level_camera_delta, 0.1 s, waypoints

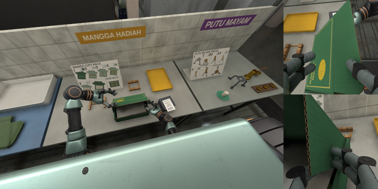R 40 726 369, -57 28 77, 82 17 55, 0, tips 0 -7 146, 12 8 146, -12 9 146. L -181 554 310, 67 69 26, 22 15 -96, 53, tips 0 36 146, 12 -35 147, -12 -35 147. Base. Head -12 58. Camera 853, 0 85 53, 100 0 0

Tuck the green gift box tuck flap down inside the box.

R499500500500499501501t500529481i500482491m500479490 L503521480500500497501t500500500i500500500m500500500 B500500500
